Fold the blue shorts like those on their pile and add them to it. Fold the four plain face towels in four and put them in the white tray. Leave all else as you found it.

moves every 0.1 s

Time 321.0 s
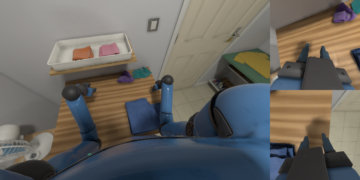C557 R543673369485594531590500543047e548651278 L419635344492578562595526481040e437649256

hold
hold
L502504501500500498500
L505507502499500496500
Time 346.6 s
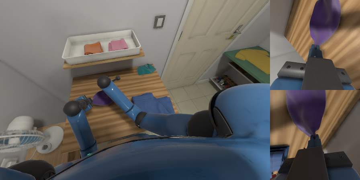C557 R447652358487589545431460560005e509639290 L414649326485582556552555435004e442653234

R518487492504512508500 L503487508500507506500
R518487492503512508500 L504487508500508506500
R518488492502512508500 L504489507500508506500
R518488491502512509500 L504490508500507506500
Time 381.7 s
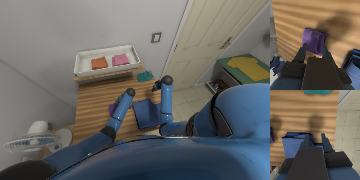C557 R542673369485594531590500543045e548651278 L460696342454589500586545523055e457644268

L499504501502499486503
L498506499501499487500
L498508499501499489500
L498508500501499491500
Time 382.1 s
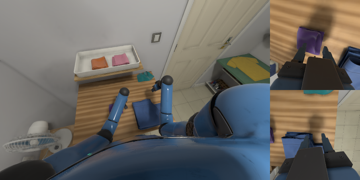C557 R542673369485594531590500543045e548651278 L459699342472596502593527525058e453646265

L499506500501499494500
L500503500501500497500
L500501500500500499500
hold
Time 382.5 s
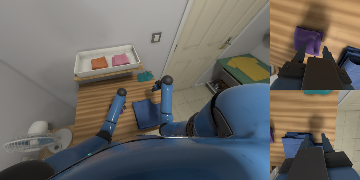C557 R542673369485594531590500543045e547651278 L459701342478597502594521526058e451647264

hold
L499504499500500499500
L499508499499500498503
L498512499498500498500
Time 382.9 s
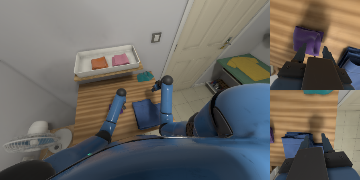C557 R542673369485594531590500543045e547651278 L459702342479598502594520526058e451647264

L498513500498500497500
L498514500498499497500
L498515500498499497500
L498515499498500497500
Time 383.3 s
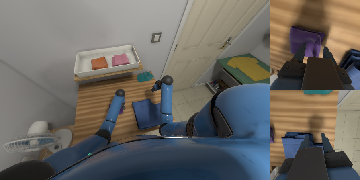C557 R542673369485594531590500543045e547651278 L458709342483599498595517526061e450646265

L498514499499500497500
L499511500499499497500
L499508500
L499505500499500499500
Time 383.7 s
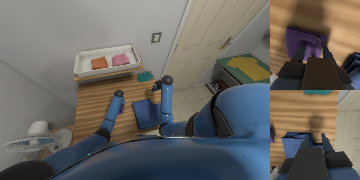C557 R542673369485594531590500543045e547651278 L457714342487599496595514527061e449646266

hold
hold
hold
hold
hold
L500502499
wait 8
L499503499500500501500
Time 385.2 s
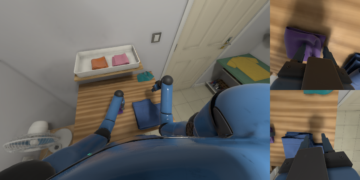C557 R542673369485594531590500543045e547651278 L457714342487599496595514527061e449646267

L499503500500500502500
L500502500500500502500
hold
hold
